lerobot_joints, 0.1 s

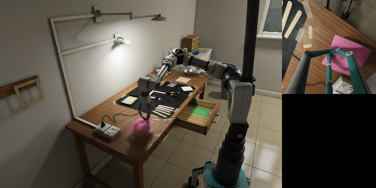R joints 113 20 -112 98 103 -75 2, 612 -25 835, -2 -4 -100, 32 94 -4, 0, tips 0 -3 200, 4 4 200, -7 5 200. Torso joints 254. Base. Camera 357 1070 1612, 23 -86 -45, -97 -24 -4
{"j1.pos": 113.1, "j2.pos": 20.1, "j3.pos": -112.3, "j4.pos": 97.7, "j5.pos": 103.4, "j6.pos": -74.6, "j7.pos": 1.5, "grip.pos": 0, "thumb_x.pos": 0.0, "thumb_y.pos": -2.7, "thumb_z.pos": 200.2, "index_x.pos": 4.0, "index_y.pos": 4.1, "index_z.pos": 199.9, "middle_x.pos": -7.3, "middle_y.pos": 5.4, "middle_z.pos": 199.8, "t1.pos": 253.9, "forward.pos": 0.0, "left.pos": 0.0, "turn_left.pos": 0.0}

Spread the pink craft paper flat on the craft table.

{"j1.pos": 109.9, "j2.pos": 20.0, "j3.pos": -114.0, "j4.pos": 98.8, "j5.pos": 99.8, "j6.pos": -71.7, "j7.pos": 3.9, "grip.pos": 6, "thumb_x.pos": 0.0, "thumb_y.pos": 11.7, "thumb_z.pos": 194.6, "index_x.pos": -11.7, "index_y.pos": -6.4, "index_z.pos": 192.4, "middle_x.pos": 8.5, "middle_y.pos": -4.4, "middle_z.pos": 193.0, "t1.pos": 253.8, "forward.pos": 0.0, "left.pos": 0.0, "turn_left.pos": 0.0}
